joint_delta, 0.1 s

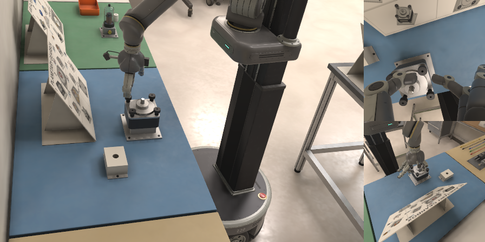R joints -44 48 -45 116 43 45 67, 536 51 144, 1 -1 -100, -43 -90 1, 31, tips 0 -28 158, 30 124 158, 0 26 160, -30 122 159. Torso joints 885. Base. Camera 960 1364 1044, -37 -72 -59, -92 37 12

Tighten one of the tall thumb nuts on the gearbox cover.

R540476549498455471349499t500500500i500502499m500501500r500503497 B500500500
